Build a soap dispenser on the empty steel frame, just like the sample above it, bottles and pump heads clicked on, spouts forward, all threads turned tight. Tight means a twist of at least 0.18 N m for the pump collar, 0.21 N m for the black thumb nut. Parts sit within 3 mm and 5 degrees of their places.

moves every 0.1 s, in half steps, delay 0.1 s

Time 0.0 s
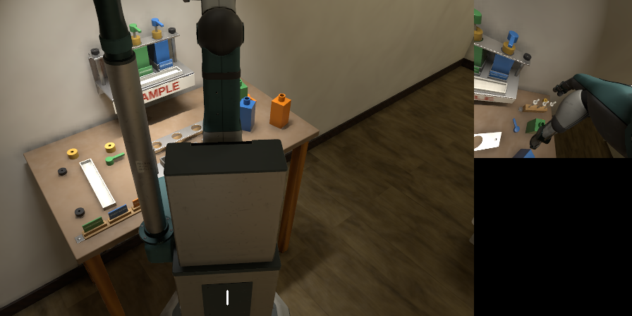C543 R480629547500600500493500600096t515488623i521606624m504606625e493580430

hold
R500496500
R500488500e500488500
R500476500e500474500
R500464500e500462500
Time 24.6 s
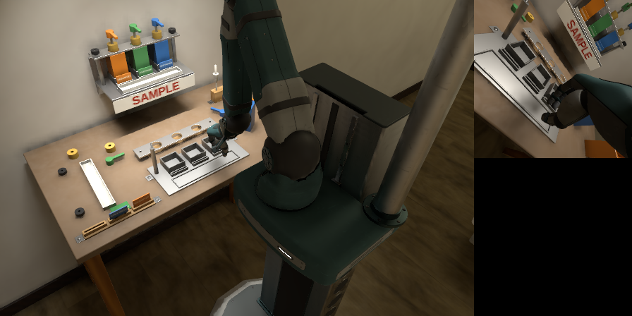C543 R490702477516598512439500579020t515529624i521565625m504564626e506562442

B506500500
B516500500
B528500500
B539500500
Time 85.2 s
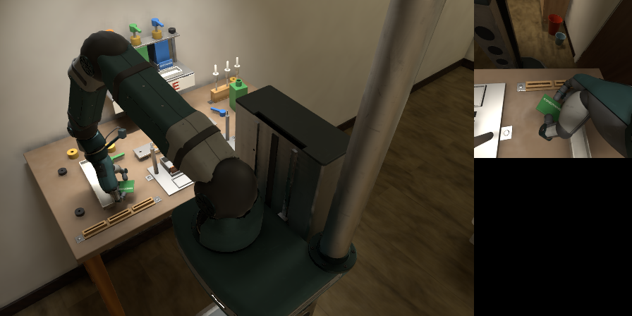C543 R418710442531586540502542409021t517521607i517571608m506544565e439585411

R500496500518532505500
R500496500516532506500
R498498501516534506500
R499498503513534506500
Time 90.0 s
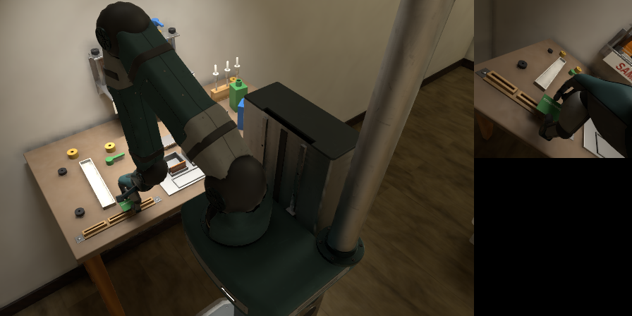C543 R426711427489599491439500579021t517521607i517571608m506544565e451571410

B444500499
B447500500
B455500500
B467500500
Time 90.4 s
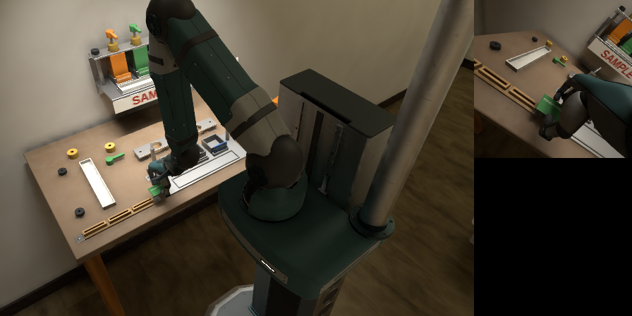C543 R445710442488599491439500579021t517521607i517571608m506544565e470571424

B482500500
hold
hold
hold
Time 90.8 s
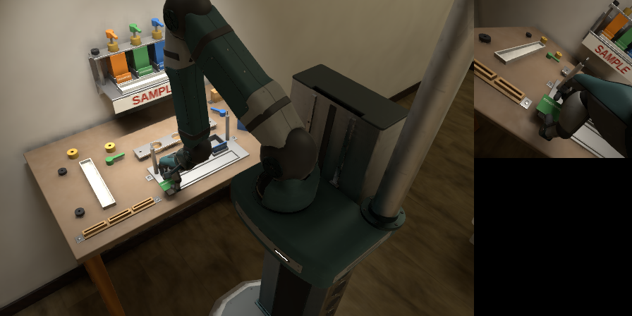C543 R450710445488599491439500579021t517521607i517571608m506544565e477571429

hold
hold
hold
hold
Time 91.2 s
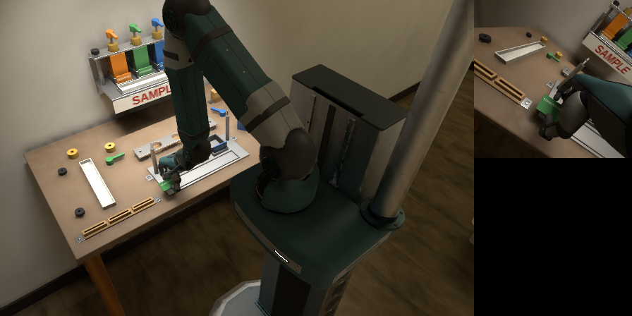C543 R450710445489599491439500579021t517521607i517571608m506544565e477571429

hold
R501514502
R501530502
R501530502
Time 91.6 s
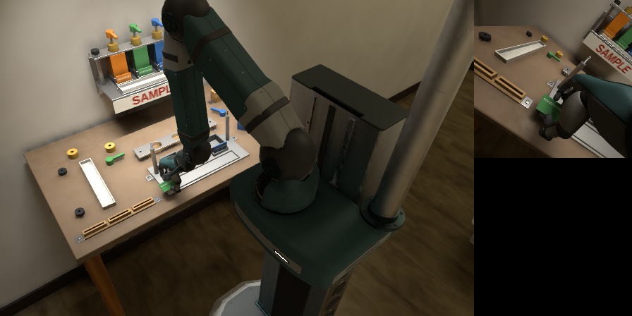C543 R450713446489599491439500579021t517521607i517571608m506544565e476572430

R501520502
R503510501
hold
R500502500
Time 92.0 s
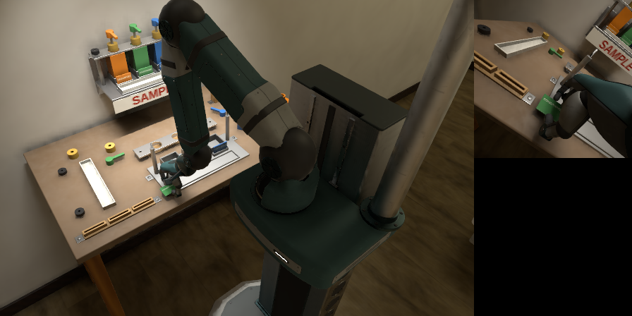C543 R451716446489599491439500580021t517521607i517571608m506544565e474577432

hold
hold
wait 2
R500506500
R500514500
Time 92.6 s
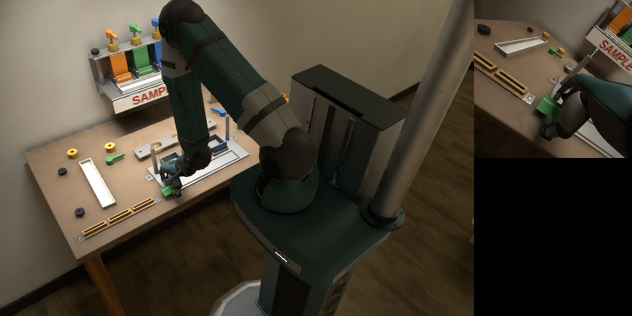C543 R450717446489599491439500580021t517521607i517571608m506544565e474577432

R498514501
R498510501
R500506500
hold
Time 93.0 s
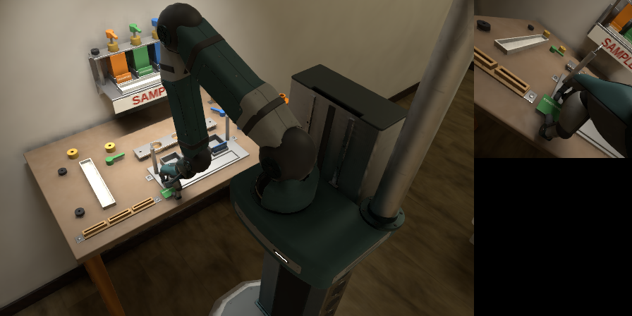C543 R450719446489599491439500580021t517521607i517571608m506544565e473580433

hold
Rt499501499i500497499
Rt499500500i500499500
Rt500498500i500502500
Rt499496500i500505500
Rt499492503i499509501m500500502
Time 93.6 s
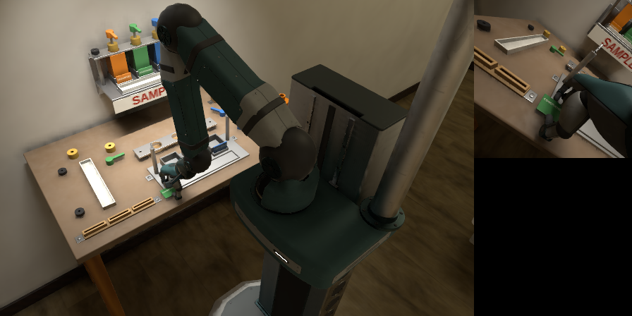C543 R450719446489599491439500580023t516520607i517572608m506544565e472580434

Rt500495501m500500505
Rm500500506
Rt500500499i499503500m500500506
R500494500500500500500m500500504
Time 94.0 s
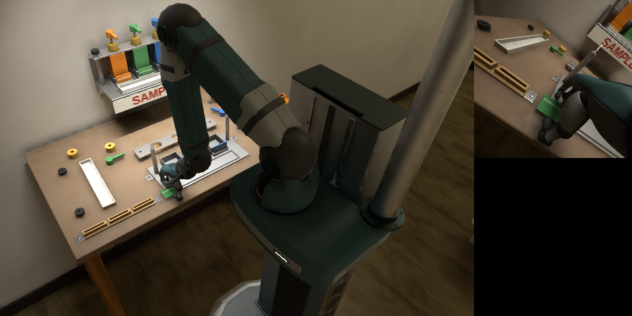C543 R450719446489599491439500580032t516514608i516579608m506544570e472580434

R500478500m500500503
R500466500i500499500
R500464500
R500468500
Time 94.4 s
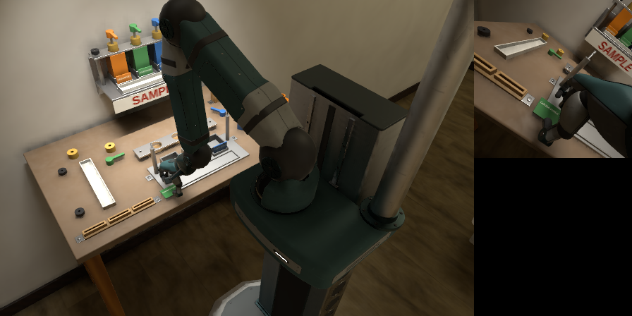C543 R450714446488599491439500580032t516514608i516580608m506543574e474576432

R500474500
R499484498
hold
R500498500
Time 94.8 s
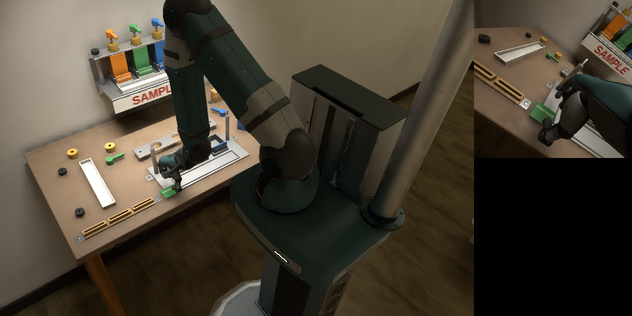C543 R450710446489599491439500579032t516514608i516579608m506543574e477570429

hold
hold
Rt500500501i500501502m500500501
Rt501496508i500506510m499501512
Rt503488514i502516515m498510532
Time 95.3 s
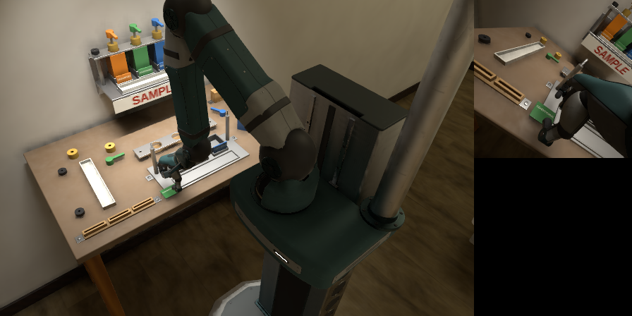C543 R450710446489599491439500580033t516514608i516580610m506543575e478570429

Rt499479514i504520513m498538546
Rt497479507i505515506m499559537
Rt501485501m500544519
Rt500494499i502504499m500526502
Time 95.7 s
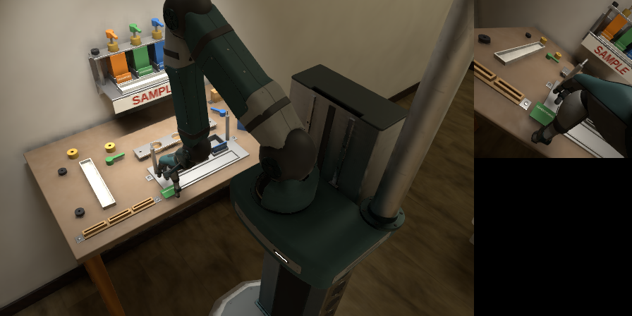C543 R450710446489599491439500580088t515492624i520602625m504588625e478570429

Rt500497499m500512499
Rt498499500
hold
Rt500504501i500498501m500497500
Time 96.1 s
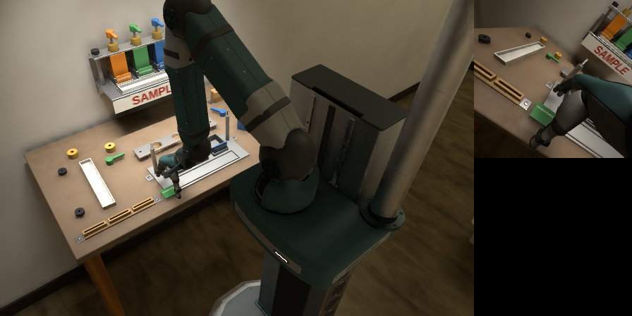C543 R450710446489599491439500580096t515487623i521605624m504606625e478570429

Rt500517501i500483501m500488500
Rt500516501i500484501m500487500
Rt500513500i500488500m500488500
Rt500512500i500489500m500488500
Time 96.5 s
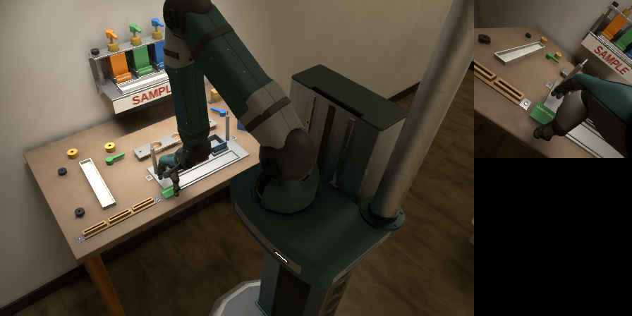C543 R450710446489599491439500580074t515503624i521590625m504594625e478570429

Rt500507500i500494500m500488500
Rt500507500i500495500m500495500
Rt500503500i500497500m500495500
Rt500504500m499500500
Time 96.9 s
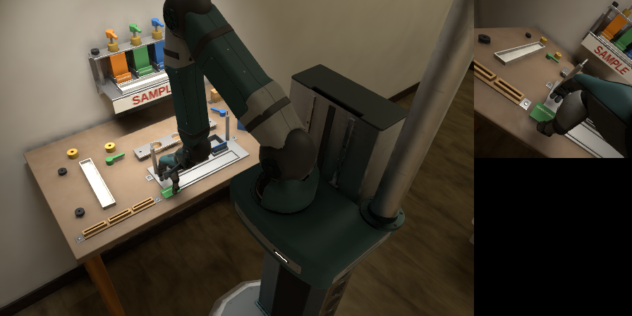C543 R450710446489599491439500580056t515512624i521583625m504583625e478570429

Rt500500501i500499500m500499500
Rt500502500i500498500m500499500
Rt500499500i501500500
hold
Rt500499500m500499500
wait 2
R496504505502500503500
R493508514507502507500
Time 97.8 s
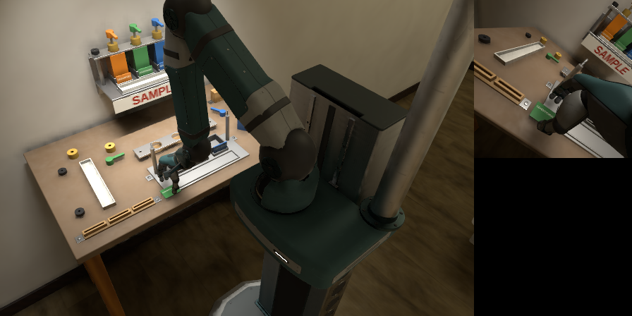C543 R450710446489599491439500580052t515513624i522581625m504580625e478570429

R492510517508502509500
R493512514505502508500
R495512508
R499510503501500502500
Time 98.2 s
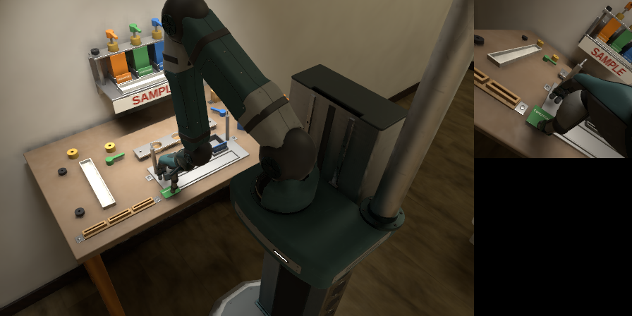C543 R448712449483598496441493580052t515513625i522581625m504580625e476574432

R502510499
R501510497
R502508496
R506506494
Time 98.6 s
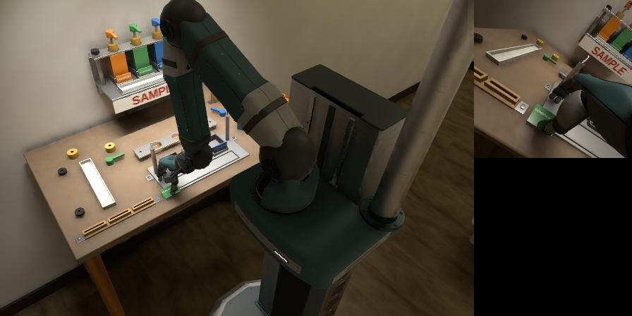C543 R448714449482598497441492580052t515513625i522581625m504580625e474577433

R506508494
R504508495
R501506497
hold
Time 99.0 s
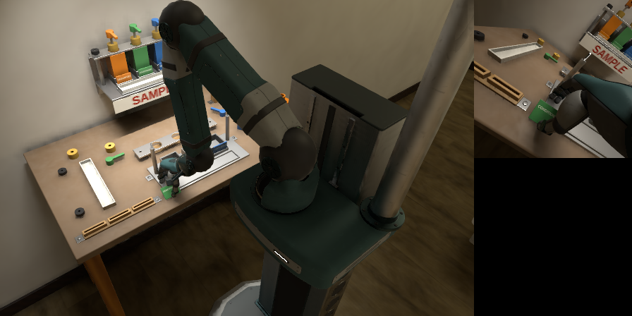C543 R449715448482598497441492580052t515513625i522581625m504581625e474578433

hold
hold
hold
R501504497t500505500i500495500m500496501
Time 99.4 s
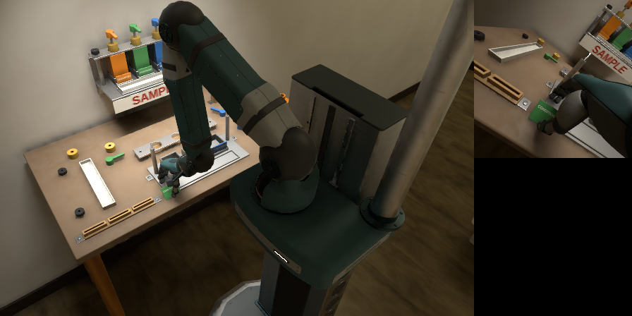C543 R449715448482598497441492580052t515513625i522581625m504581625e473579434

R502504496500500500500
R503504493t500505500i500495500
R505504492501500502500t500499500i500495500m500495500
R505504492502500503500i500495500m500495500
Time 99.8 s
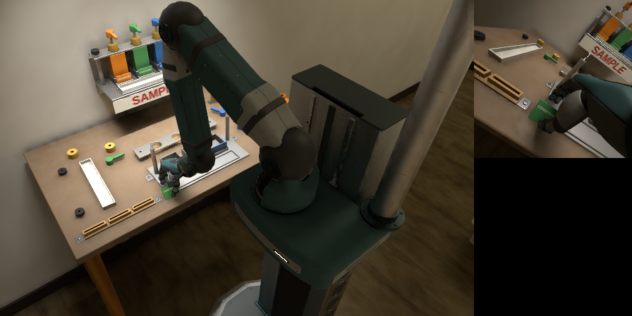C543 R450715448481598498441491580046t515517625i522576625m504580626e473579434

R505504492i500495500m500494500
R504504491501500502500i500495500m500495500
R504502491502500503500i500495500m500495500
R505502492502500503500i500495500m500495500
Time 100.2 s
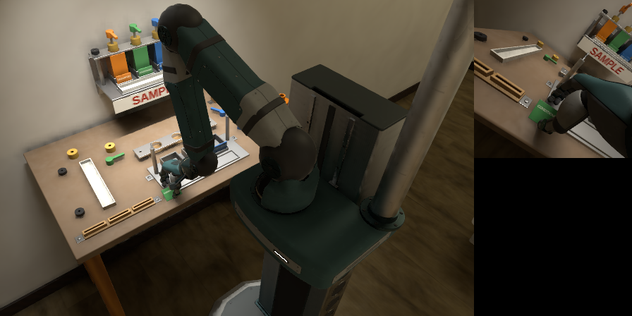C543 R450715447479598500441487579043t515515625i522570625m504575625e472581434

R503502493502500503500i500495500m500495500
R503502493502500503500i500494500m500495500
R505502492502500503500i500494500m500495500
R505502492502500503500i500494500m500495500
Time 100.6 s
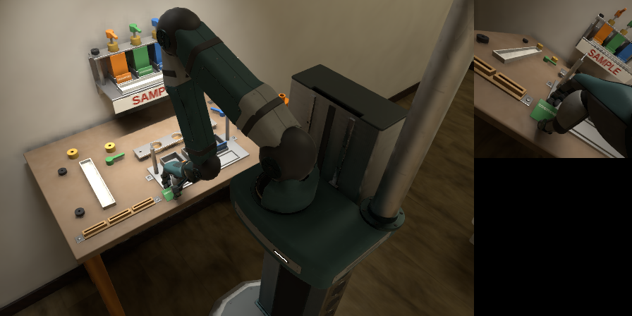C543 R451715446476597502441484579037t515515625i522563626m504570625e471583435

R505504492502500503500i500498500m500495500
R505504492502498503500i499500500m500495500
R505504492504498502500m500494500
R505504492
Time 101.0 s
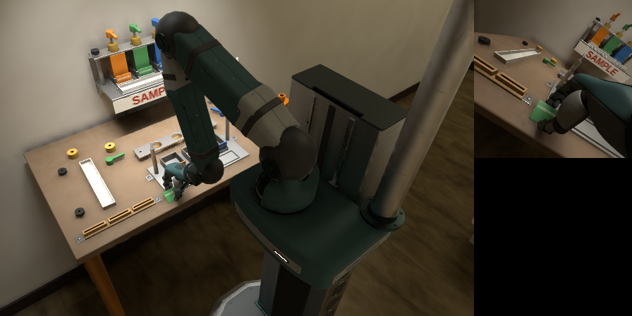C543 R452715444474596504441481579034t515514625i522561626m505566626e470585435

R505504492502500503500i500499499m500494500
R503506493m500494500
R504506495501500502500m500494499
Rt500508499i500495499m500498498
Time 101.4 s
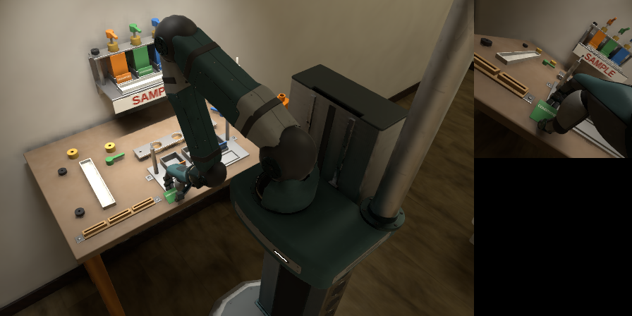C543 R453715444471596506441477578031t515515625i521562626m505562626e470587436

Rt500513499i500492498m500497498
Rt500517497i500490497m500496498
R499504498i500492498
Rt501508498m500495499
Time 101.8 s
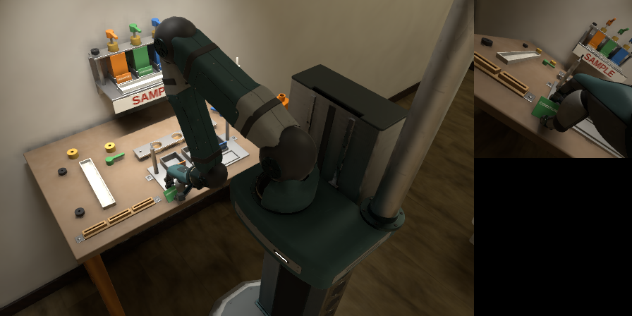C543 R453715443471595507441477578015t515526623i521554624m505559624e469588436

Rt500504499i499496499m500495499
Rt500503500m500495500
Rt500503500i500497500m500496500
R501502497t500505499i500496499m500496500
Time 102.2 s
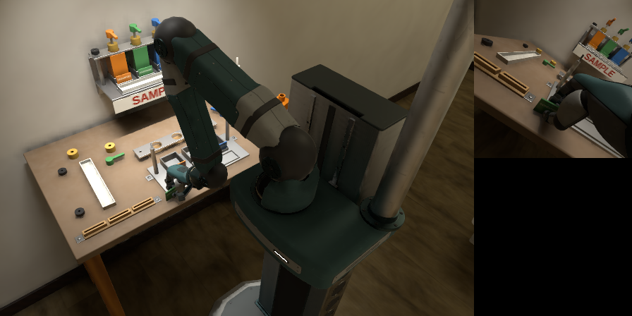C543 R453715443471595507441477578004t516533622i520549623m505555623e469588436

R501490497t501506499i500495499m500495500
R499474498i500494499m500495500
R487466501499498498500t500504500i500496500
R472466504498496497500t500503500i499495499m500497500
